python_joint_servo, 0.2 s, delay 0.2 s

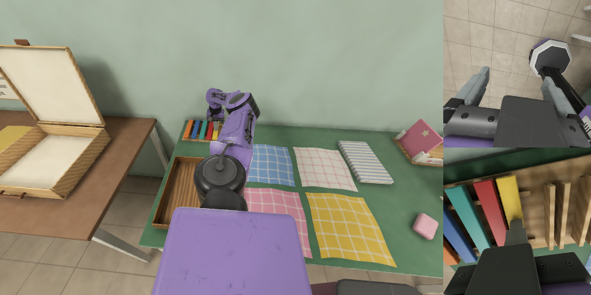R joints 89 105 57 49 -45 -78 51, 140 -816 40, 0 0 -100, -100 1 0, 0. L joints 92 113 121 124 -1 -159 85, 270 473 351, 0 0 -100, 0 -100 0, 94. Torso joints 753. Base. Head -86 48. Camera 55 -76 688, 5 -67 -74, -100 -7 0
right.servo_j([1.558, 1.839, 1.003, 0.853, -0.778, -1.355, 0.889])
right.gripper.move(0.000)
left.servo_j([1.606, 1.975, 2.105, 2.170, -0.019, -2.779, 1.491])
left.gripper.move(0.094)
torso.move(0.753)
base.move(0.000, 0.000, 0.000)
head.move(-1.501, 0.838)

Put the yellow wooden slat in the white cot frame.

right.servo_j([1.558, 1.843, 0.996, 0.854, -0.775, -1.351, 0.883])
left.servo_j([1.598, 1.974, 2.115, 2.171, -0.013, -2.781, 1.496])
